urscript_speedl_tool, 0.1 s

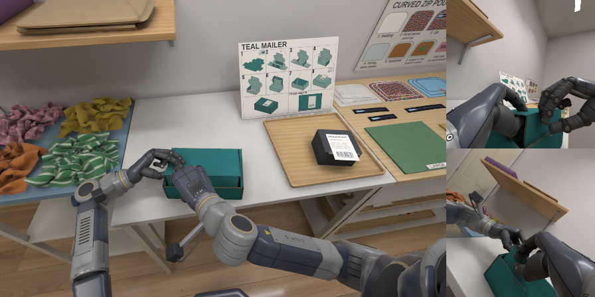R -116 478 292, -36 78 51, -45 -62 64, 6, tips 15 36 124, 23 57 126, 6 59 126, -10 40 66, -22 39 60. L -129 484 352, 95 30 1, -19 63 -75, 4, tips 9 -38 121, 23 -52 124, 7 -62 130, -10 -43 56, -22 -42 51. Base. Head -7 49. Camera 1412, 0 75 66, 100 0 0

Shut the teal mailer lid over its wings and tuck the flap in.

speedl(in_tool([-0.053, 0.037, -0.055, 0.42, 0.11, -0.17]), a=5) # right
rq_move(218) # right
set_thumb([0.000, 0.000, 0.000]) # right
set_index([0.000, 0.000, 0.000]) # right
set_middle([0.000, 0.000, 0.000]) # right
set_ring([0.000, 0.000, 0.000]) # right
set_little([0.000, 0.000, 0.000]) # right
speedl(in_tool([0.000, 0.000, 0.000, 0.00, 0.00, 0.00]), a=5) # left
rq_move(255) # left
set_thumb([0.000, 0.000, 0.000]) # left
set_index([0.000, 0.000, 0.000]) # left
set_middle([0.000, 0.000, 0.000]) # left
set_ring([0.000, 0.000, 0.000]) # left
set_little([0.000, 0.000, 0.000]) # left
set_base([0.000, 0.000, 0.00])
set_head([0.00, 0.00])
